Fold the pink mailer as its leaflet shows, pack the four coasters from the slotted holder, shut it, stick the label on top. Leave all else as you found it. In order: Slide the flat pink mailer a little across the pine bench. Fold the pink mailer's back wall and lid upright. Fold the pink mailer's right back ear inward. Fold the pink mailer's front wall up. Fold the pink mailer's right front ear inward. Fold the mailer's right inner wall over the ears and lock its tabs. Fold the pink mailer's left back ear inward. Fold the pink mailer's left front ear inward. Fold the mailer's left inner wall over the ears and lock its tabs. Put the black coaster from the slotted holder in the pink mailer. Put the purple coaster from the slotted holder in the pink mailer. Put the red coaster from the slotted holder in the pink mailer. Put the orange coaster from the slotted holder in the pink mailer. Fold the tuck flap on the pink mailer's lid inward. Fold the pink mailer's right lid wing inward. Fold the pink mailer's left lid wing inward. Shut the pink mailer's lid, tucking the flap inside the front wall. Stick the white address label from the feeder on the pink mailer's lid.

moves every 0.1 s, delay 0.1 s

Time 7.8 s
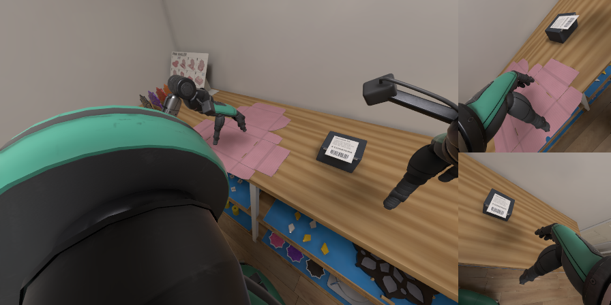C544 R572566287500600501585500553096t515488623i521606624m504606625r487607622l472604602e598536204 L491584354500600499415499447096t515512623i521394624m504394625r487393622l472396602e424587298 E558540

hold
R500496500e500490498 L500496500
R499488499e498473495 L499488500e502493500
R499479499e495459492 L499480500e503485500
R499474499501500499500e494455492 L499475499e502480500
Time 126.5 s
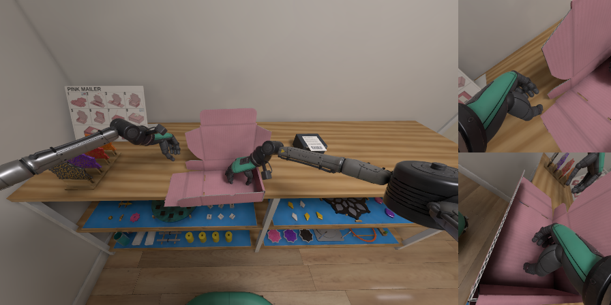C542 R512633351500600503401500516053t516512625i521580625m503580625r487581622l473583609e589560289 L446611366523597494482499402026t515474624i521433626m504433626r488432622l472430609e390554271 E500537

R501509499 L525529518
R501508499t497506499 L521537514
Ri500501500 L513532496
L505516472e486501484
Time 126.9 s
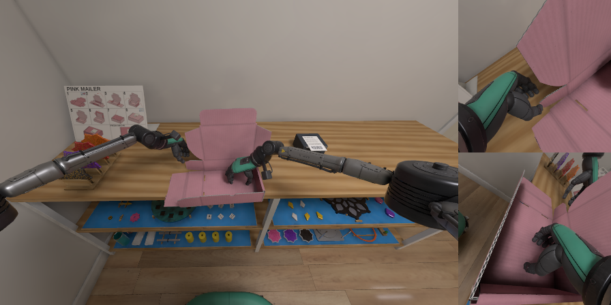C542 R512633350500600503401499516052t516514625i521582626m504580625r487581622l473583609e589560288 L455623370524597495481499402026t515474624i521433626m504433626r488432622l472430609e397560276 E500537

R500508499 L506504458503499499500e476495475
Ri501500500 L515501458505499498500
Rt496506499i501500500 L527505466508499498500
Ri501499500 L537507477511498498500
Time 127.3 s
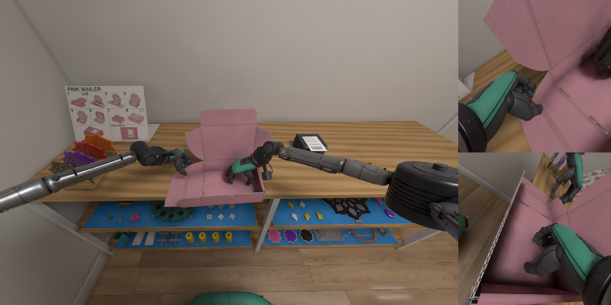C542 R512633350500600503401499517052t515514624i521581625m504580625r487581622l473583609e590561289 L460625355525597501483505402026t515474624i521433626m504433626r488432622l472430609e389561266 E500537

L542509489512497498500i501500499
Rt497505500 L543510500513497497500
L540511512512497497500
Rt498504500 L536510523511498498500
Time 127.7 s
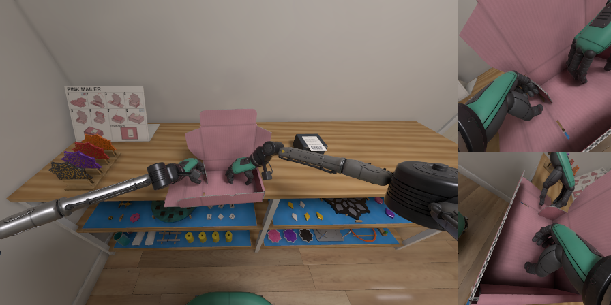C542 R512633350500600503401499517051t514514624i521581625m504580625r487581622l473583609e590561288 L477628351528594520488524404026t515474624i521433625m504433626r488432622l472430609e396573266 E500537

L526508523508498499500
Rt498503500i501499501 L512504514i500500501m500499500
Rt499503500 L499501501497501501500
Rt500502500 L491499491489503502500m500498500e489481507
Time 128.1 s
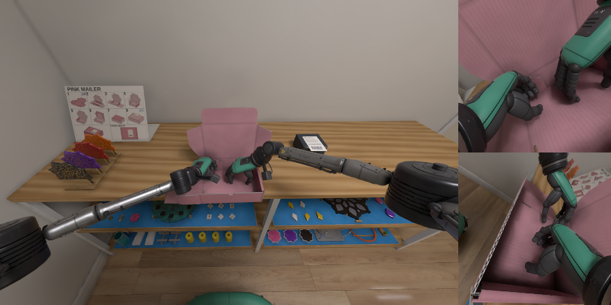C542 R512633350500600503401499517051t513515624i521581626m504580625r487581622l473583609e589561288 L485630358529591529491533406026t515474624i522433625m504434625r488432622l472430609e402578269 E500537

L483497484486503503500e482474504
Rt500501500i501498500 L474496480487503502500
Rt501501501 L467492483490502501500
L463486490492502501500
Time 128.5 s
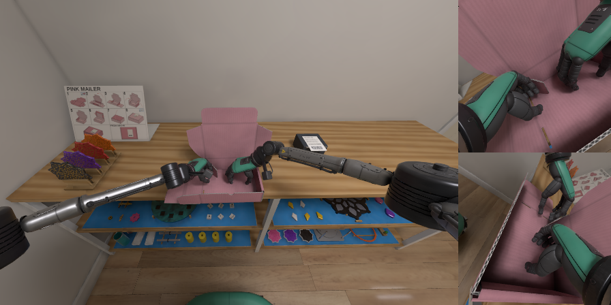C542 R512633350499600503401498517051t514515624i521581626m504580625r487581622l473583609e589561288 L477629350527596512486516402026t515474624i521433626m504432625r488432622l472430609e393567267 E500537

L470486497
Rt502500500 L485493500m500501500
L496499500498500500500
Ri500499499
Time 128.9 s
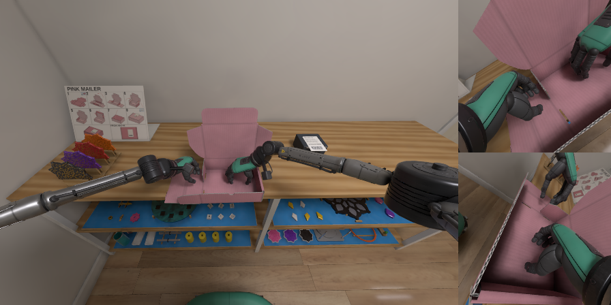C542 R512633350500600503401499516051t514514625i521580626m504580625r487581622l473583609e590560288 L468624348526596507484511402026t515474624i521433626m504432625r488432622l472430609e389562264 E500537

Rt502500500
L500501501
Rt503499500 L498498499
Ri500501500 L489484491
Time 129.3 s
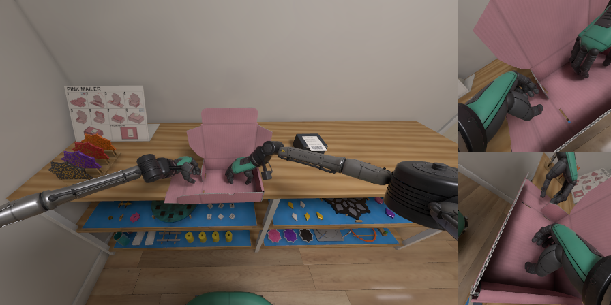C542 R512633350500600503401500516050t514515624i521579625m504580625r487581622l473583609e589560288 L467624348526596506484510402026t515474624i521433626m504433625r488432622l472430609e389562264 E500537

L481470480501500500500
Rt504499501i500501501 L483467467504502498500
L490474458507503495500
Rt504498501m499500500 L496488456508503493500
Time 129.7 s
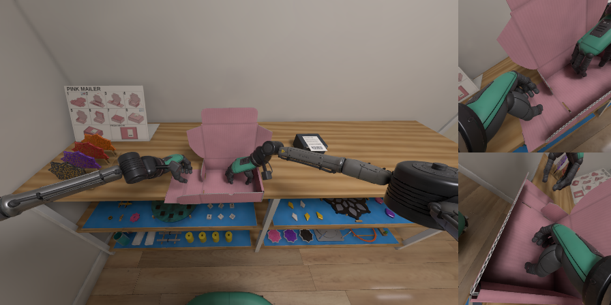C542 R512633350500600503401499516051t514514624i521579625m504580625r487581622l473583609e589560288 L461613338528595510483515403026t515474624i521433626m504433625r488432622l472430609e379553250 E500537

L500504460507504493500
Ri500502500 L502527474504503496500
Rt505497500 L502542492
L501531514499498499500
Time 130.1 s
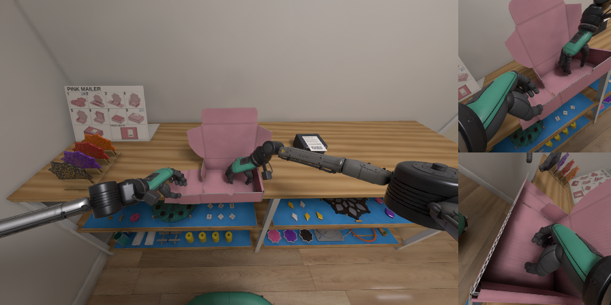C542 R512633350500600504401499516050t514515624i521579625m503580625r487581622l473583609e589561289 L461618324536592517482525405026t515474624i521433626m504433625r488432622l472430609e376553243 E500537

Ri500502500m501500500 L501510531499495500500e509514520
Rt505497501 L507499537500493500500e512514525
Ri499503501 L516499535501493500500e516519527
Rt506497501 L526502527501494500500e520523527
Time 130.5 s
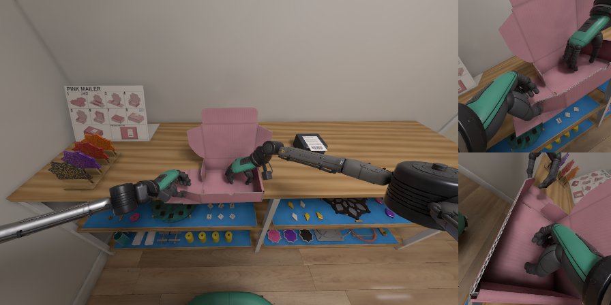C542 R512633350500600504401499516051t514514624i521579625m504580625r487581622l473583609e589560288 L463623336535592519489524404027t515475624i521433626m504433625r488432622l472430609e382560252 E500537

Ri499503501 L533504519500495501500e522524526
Rt506496501 L536507511498496501500e524521525
Ri500504500 L536510504494498502500t501499500
L532511499490503504500i499498500
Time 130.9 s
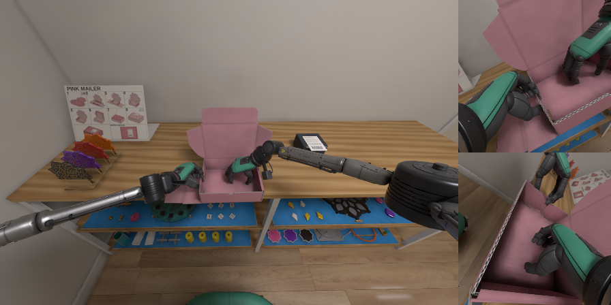C542 R512633350499600504401499516051t515514625i521579626m504580625r487581622l473583609e589560288 L476625343533592519495522403026t513474624i521434626m504433625r488432622l472430609e391569263 E500537

L528510495488507505500t502499500
L523507491488509504500t502499500
L520505488488510503500t502500500
Rt504497500 L512503492492506501500
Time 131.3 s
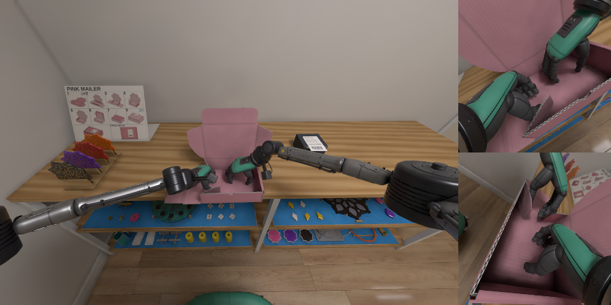C542 R512633350500600503401500516053t516513625i521581626m504580625r487581622l473583609e589560288 L488629339528596500483505402025t515473624i521433625m504433625r488432622l472430609e398569271 E500537

L503500499498501500500
L492498506505496499500
Rt504496500i500500499 L483496510511492498500t501501501
L476494510513490497500
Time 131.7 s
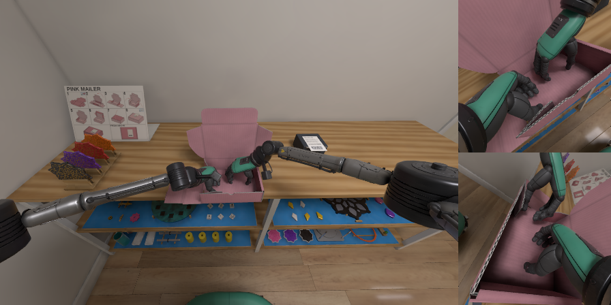C542 R512633350500600504401499516053t516514625i521582626m504580625r487581622l473583609e589560288 L487629339528596500484505401025t516473624i521433625m504433625r488432622l472430609e396569269 E500537

Rt504496500 L471492510514490496500m500499500
Ri500499500 L467489507512495496500t500501500e478491477
Ri500499501 L467487502508501497500t499501500
Ri500499501 L478492500504502498500r500498500
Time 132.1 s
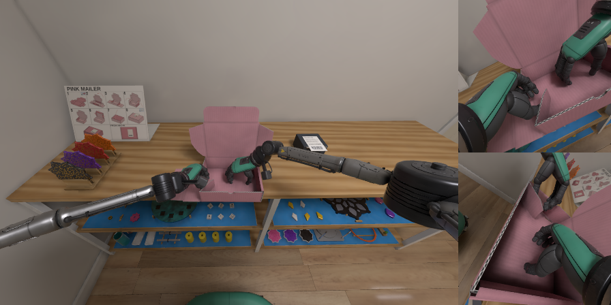C542 R512633350500600504401500516053t515512624i521581625m504580625r487581622l473583609e589560288 L474624343532592521495524403026t516474625i521433625m504433625r488432622l472430609e388566260 E500537

Ri500499501 Lr500499500
Rt504498500 Lr500501500
Rt504499500i500499500 Lt499500499r500501500
hold
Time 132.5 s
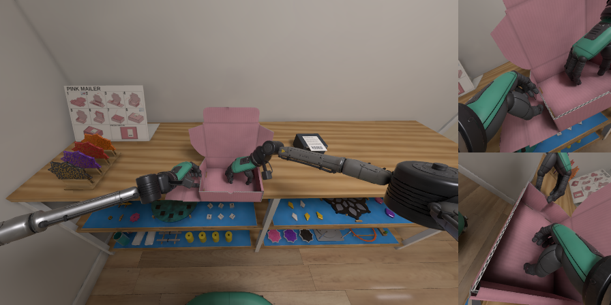C542 R512633350499600504401499516054t515512624i521581626m504580625r487581622l473583609e589560288 L471623343534591523494526404027t516474625i521433625m504433625r487431622l472430609e386565258 E500537

Rt504499501 L500500500
L497491501501500501500
Rt504500501 L490474501501499503500
R502507498i501498500 L482470509502498507500
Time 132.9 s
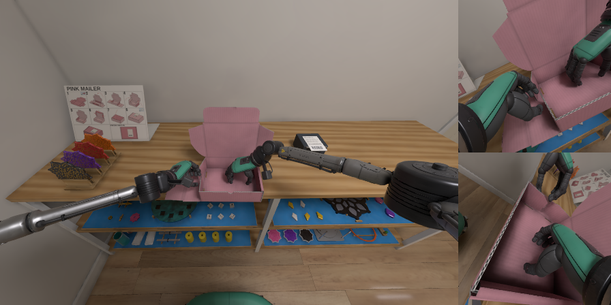C542 R512633350500600503401499516054t515512624i521581625m504580625r487581622l473583609e589560288 L469618343532592524494527404027t515474624i521433625m504433625r488432622l472430609e385563257 E500537

R502506497 L474482522504497512500
L470494532505496515500
R502505498i500498500 L469498535505495515500
Rt503500500 L473503537505494513500
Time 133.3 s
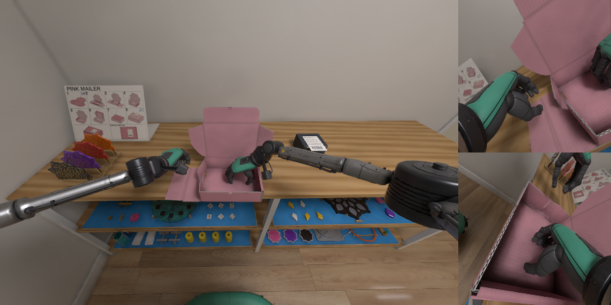C542 R512633350500600503401499516053t515513625i522581625m504580625r487581622l473583609e590560288 L456613355512594531493532405027t515474624i521433625m504433625r488432622l472430609e385560260 E500537

L479511539505494509500e514507518
R501504498 L485518541505493505500
R501503498 L490522542505493502500
L494526536504494501500
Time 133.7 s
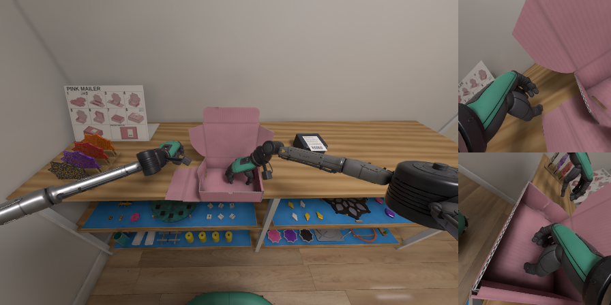C542 R512633350500600503401499516053t515513624i521580625m504580625r487581622l473583609e590560288 L448620373501593537500537407027t515474624i521433625m504433625r488432622l472430609e393565268 E500537

R501502498 L496527526503495500500
L498526515503497500500
R501501498 L499524506
Rt502501500i499498500 L500517500
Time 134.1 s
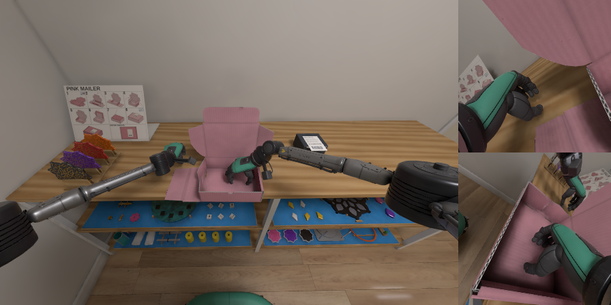C542 R512633350500600503401499516052t516513624i521580625m504580625r487581622l473583609e590560288 L447631381498591540504540409027t515474624i521433625m504433625r488432622l472430609e400572271 E500537

L501508499
R501501499
Lt501501501
Ri501500500
Rt500500501 L500503495
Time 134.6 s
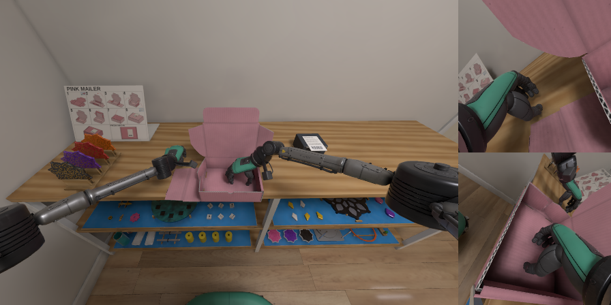C542 R512633350500600503401499516051t517513624i520579625m504580625r487581622l473583609e590560288 L447632381498591541504541409025t514473624i521433625m504433625r488432622l472430609e401573272 E500537

Ri501501500 L500503487e493498494
L500503482
Rt499500500i500501500 L500503481t500505501
L500503482t500506501
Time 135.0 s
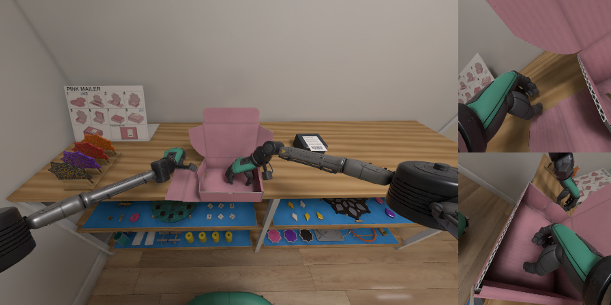C542 R512633350500600503401499516051t517514625i521580625m504580625r487581622l473583609e590560288 L447633375498591541504541409023t516470624i521433625m504433625r488432622l472430609e397572268 E500537

Rt498500499 L501503483499500500500
L501503487t500508501
L501503493
L501496496t500509502
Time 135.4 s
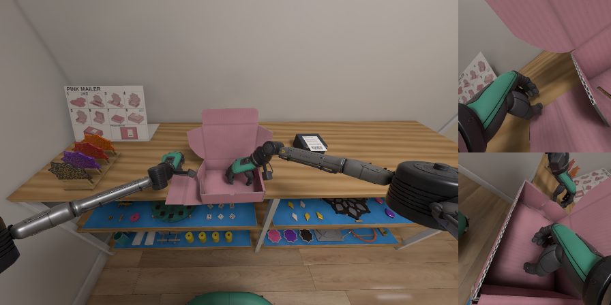C542 R512633349500600503401499516052t515513624i521579625m504580625r487581622l473583609e590560288 L447633370498591541504541409023t515470624i521433625m504433625r488432622l472430609e395572265 E500537

R500503500t499501500 L501484496
R500504500i500501500 L503476492498501498500t500507501
R501505500i499502500 L508478485494504496500t500500499
R501506500 L512487481490507494500t500496499
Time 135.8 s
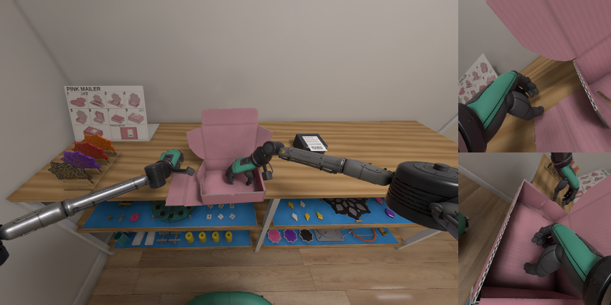C542 R512633350500600503401499516052t515512624i521579625m504580625r487581622l473583609e590560288 L448626367500592539503539408031t515479625i521433625m504433625r488432622l472430609e391568264 E500537

R501507500 L514496483487508493500t500495499e491483500
R501508500t500502500 L515500486487508492500
R501509501i500503500 L516501486487509492500
R501510500 L515502486487509492500
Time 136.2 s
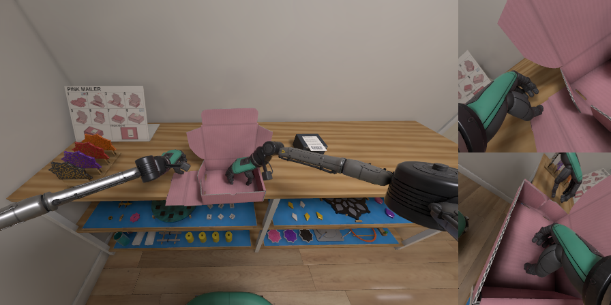C542 R512633350500600503401499516052t515512624i521579625m504580625r487581622l473583609e589561288 L455624359514597521495522403027t515474624i521433625m504433625r488432622l472430609e388562264 E500537

R501511500 L515502486487509492500
R501512500i499503501 L518503488491507493500
L524504490498503496500
Rt499503501 L529507492503500498500
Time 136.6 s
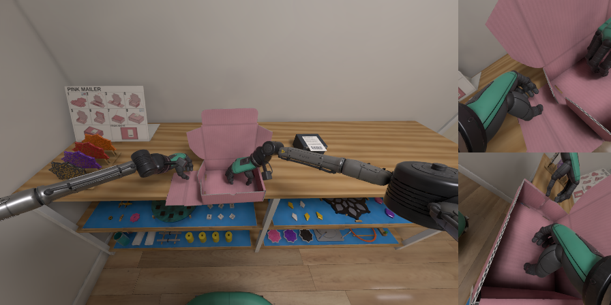C542 R512633350500600503401499516053t515512624i521579625m504580625r487581622l473583609e589561289 L462624352525597505485509401026t515474624i521433625m504433625r487432622l472430609e389561266 E500537

Ri499504501 L531508496506498499500
Rt500504501 L524506500506498499500
Ri499505500 L511504501
L493499502500500500500
